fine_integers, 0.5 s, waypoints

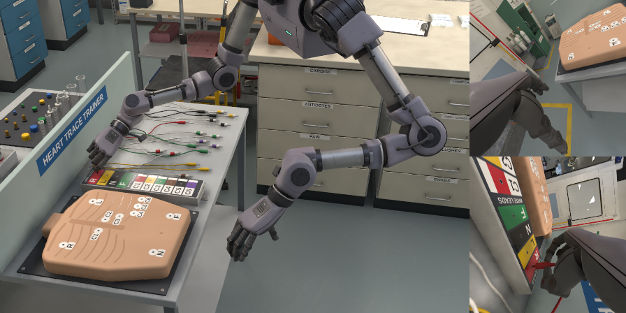R 624 -215 63, 68 -11 -73, 38 90 22, 1, tips 15 34 108, 22 55 109, 5 45 63, -12 43 56, -28 40 51. L 329 383 141, 0 0 -100, -100 0 0, 96, tips 15 12 123, 26 -105 124, 5 -106 125, -16 -106 122, -40 -102 103. Base. Camera 736 1254 1044, -32 -77 -56, -92 39 -1
62432,-21460,6323,5744,23198,770,135,1485,3387,10814,2161,5524,10905,500,4520,6280,-1176,4270,5596,-2779,4037,5082,32937,38262,14054,-22210,22213,-7,9600,1502,1195,12309,2592,-10541,12444,500,-10617,12530,-1612,-10633,12168,-3972,-10201,10319,0,0,0

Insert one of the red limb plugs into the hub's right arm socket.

61832,-21740,4300,6209,23071,1963,66,1961,6099,9120,1962,3082,8983,500,4497,6255,-1159,4210,5601,-2760,4048,5084,32865,38290,14043,-22210,22213,2,9600,1500,1194,12310,2592,-10540,12445,500,-10616,12531,-1611,-10632,12168,-3972,-10201,10319,-8,-10,0
